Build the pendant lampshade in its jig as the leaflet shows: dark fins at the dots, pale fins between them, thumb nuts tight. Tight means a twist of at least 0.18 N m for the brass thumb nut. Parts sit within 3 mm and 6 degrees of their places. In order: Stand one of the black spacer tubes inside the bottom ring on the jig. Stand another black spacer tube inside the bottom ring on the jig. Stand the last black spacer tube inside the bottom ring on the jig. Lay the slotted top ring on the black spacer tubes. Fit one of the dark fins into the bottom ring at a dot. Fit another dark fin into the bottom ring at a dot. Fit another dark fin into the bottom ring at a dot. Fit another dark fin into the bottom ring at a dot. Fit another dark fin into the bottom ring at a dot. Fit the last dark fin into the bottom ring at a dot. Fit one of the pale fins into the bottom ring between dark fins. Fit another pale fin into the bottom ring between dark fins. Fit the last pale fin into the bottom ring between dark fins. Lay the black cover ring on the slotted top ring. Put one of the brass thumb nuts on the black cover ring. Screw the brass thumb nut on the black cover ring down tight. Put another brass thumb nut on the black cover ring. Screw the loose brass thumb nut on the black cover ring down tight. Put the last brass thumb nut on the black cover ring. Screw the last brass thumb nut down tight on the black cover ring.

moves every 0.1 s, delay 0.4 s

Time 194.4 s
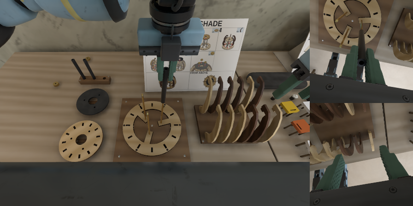C556 R590570305500600500600500500060e634499244 L506562311500600500600500501013e431520303 E500557

L500550500
L500541500
L500528499
L500515500500500499517
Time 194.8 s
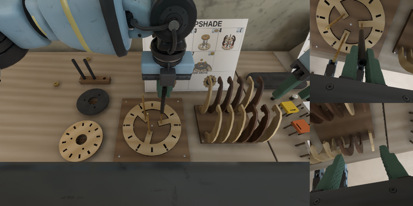C556 R590571305500600500600500500060e634499244 L507583311500600500600500501013e430531304 E500557

L500507500
L500502500
hold
L500498500
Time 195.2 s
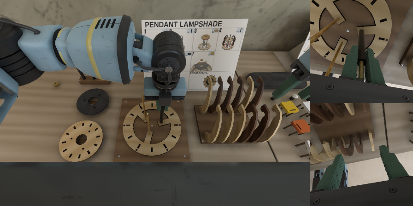C556 R590571305500600500600500500060e634499244 L507598311500600500600500501013e430539304 E500557

L500491500
L500481500
L500467501
L498458502500500500503
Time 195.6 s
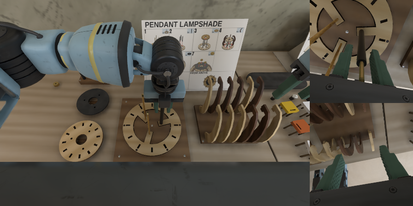C556 R590571305500600500600500500060e634499244 L507599311500600499600500501030e430539304 E500557

L488459509
L476467517
L462480528500500501500
L452493535
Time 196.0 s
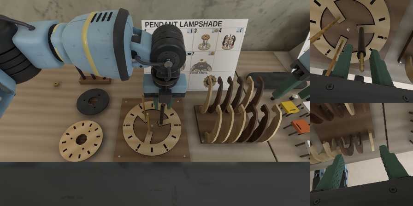C556 R590571305500600500600500500060e634499244 L507588311501600500600499501032e429532304 E500557

R500500501 L448500538e461500490
L448502538
L448504537
L448506537
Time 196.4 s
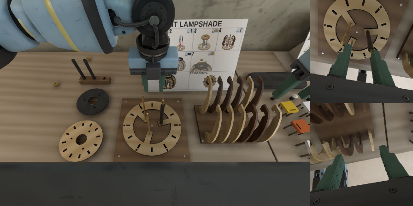C556 R590571305500600500600500500060e634499244 L494576320500600500600500501033e417528302 E500557

L448507538
L449507537
L450508537
L451510536
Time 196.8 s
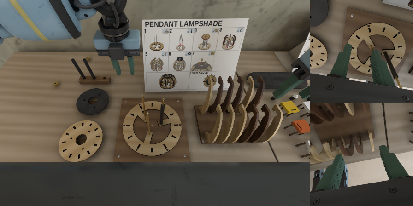C556 R590570305500600500600500500060e634499244 L470577337500600500600500501033e403530297 E500557

L452514535
L454516533
L460516529
L469514523
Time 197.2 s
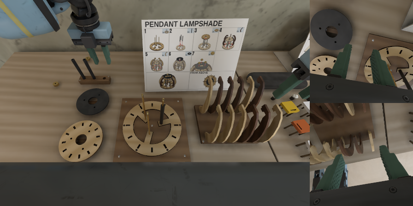C556 R590570305500600500600500500060e634499244 L448580353500600500600500501033e398532294 E500557

L480509516
L490504509
L496502504
hold
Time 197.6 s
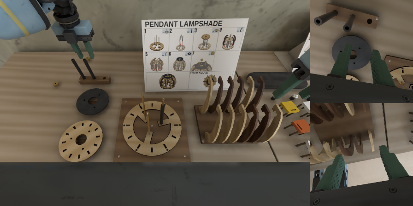C556 R590570305500600500600500500060e635499244 L428587366500600499600500502033e400536295 E500557

hold
hold
hold
L500507500
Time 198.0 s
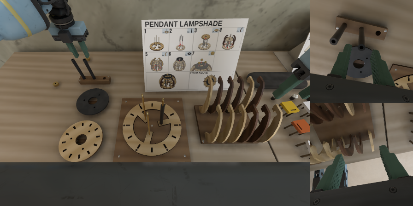C556 R590570305500600500600500500060e634499244 L424589370500600500600500501033e401536296 E500557

L500516500
L500522500
L500523500
L500518500
L500511499500500500467
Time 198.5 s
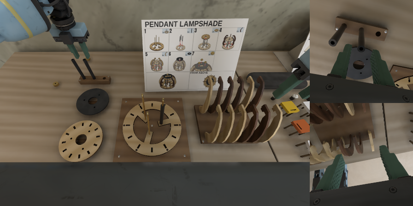C556 R590570305500600500600500500060e634499244 L424592370500600500600500502033e401538296 E500557

L500505500
hold
hold
hold
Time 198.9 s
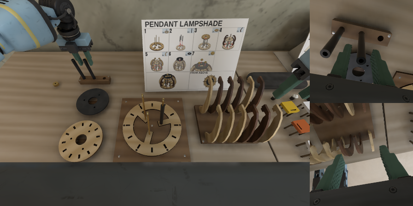C556 R590570305500600500600500500060e634499244 L424600370500600500600500501032e401542296 E500557

hold
L500499500
L500492500
L500482500
L500472500
L502465498e498480499
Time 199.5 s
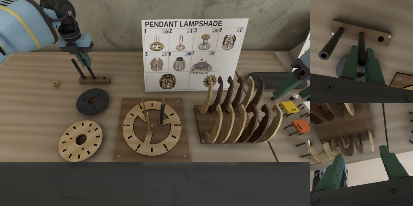C556 R590570305500600500600500500060e634499244 L424600370500600500600500501013e401542296 E500557

L511459490
L522457481
L533463471
L542472464
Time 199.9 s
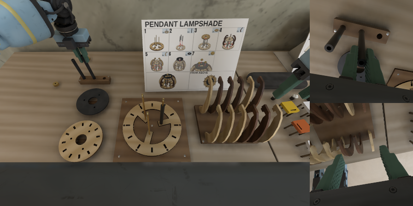C556 R590570305500600500600500500060e634499244 L424591370500600500600500502013e401536296 E500557

L545477461
L546477461
L545478461
L546478460e510486503
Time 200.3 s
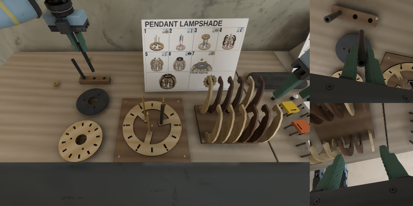C556 R590570305500600500600500500060e634499244 L435574360500600501600500501013e397528293 E500557

L547478460e514483504
L546478461
L546478461
L544479462
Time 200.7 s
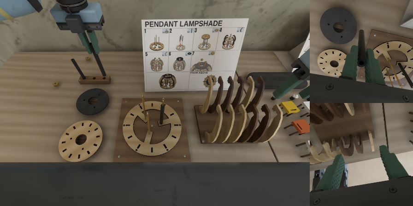C556 R590570305500600500600500500060e634498244 L455564342500600501600500501013e399523293 E500557

L537485468
L530491474
L519498484
L509504492
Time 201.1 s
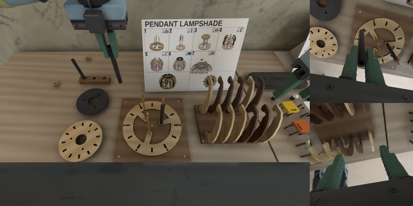C556 R590570305500600500600500500060e634498244 L475554325500600500600500501013e408516296 E500557

L503504497
hold
hold
hold
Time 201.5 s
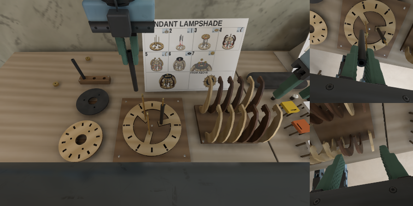C556 R590570305500600500600500500060e634499244 L487551315500600500600500501013e414514298 E500557

L502501500
L504502500
L505502500
L504501500
L504501499
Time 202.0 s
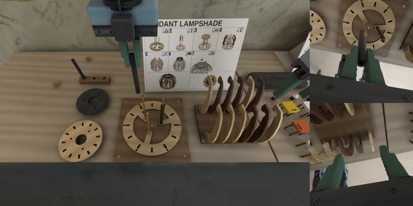C556 R590570305500600500600500500060e634499244 L487552315500600500600500501013e414514298 E500557

L504502499
L503504500
L501505500
L500506500
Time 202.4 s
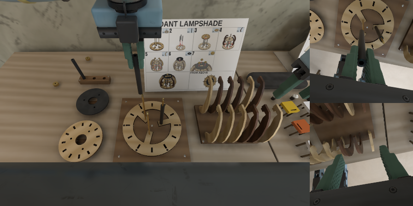C556 R590570305500600500600500500060e634499244 L489553315500600500600500501013e416514298 E500557

L500506500e497499499
L500505500
L500505500
L500507500
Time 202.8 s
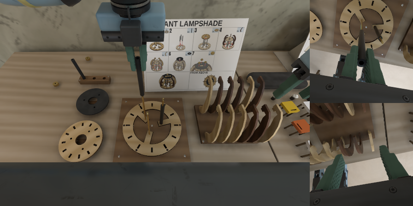C556 R590570305500600500600500500060e634499244 L490555315500600500600500501013e416515299 E500557

L500504500
L500502500
hold
hold
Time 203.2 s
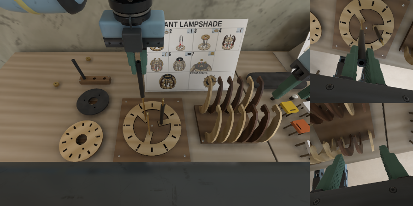C556 R590571305500600500600500500060e634499245 L490558315500600500600500501013e416516299 E500557

hold
L500509500
L500520500
L500535500
L500546499
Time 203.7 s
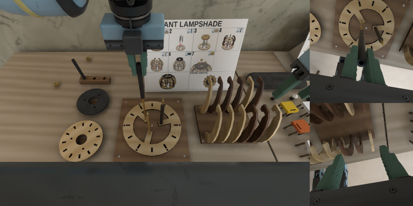C556 R590571305500600500600500500060e634499245 L490559315500600500600500501013e416516299 E500557

L500553499
L500554500
L500549500e499524502
L500541500e499519501
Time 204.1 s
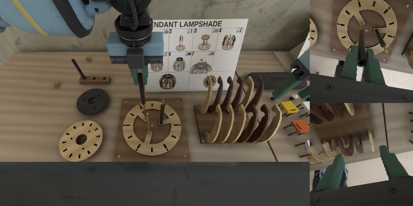C556 R590571305500600500600500500060e634499245 L490573315500600500600500501013e415524301 E500557

L500528499e499514500
L500515500500500499517e500508500
L500507500
hold
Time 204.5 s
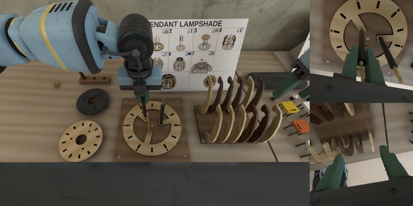C556 R590570305500600500600500500060e634499244 L490595315500600500600500501013e415535301 E500557

hold
L500498500
L500491500
L500482500
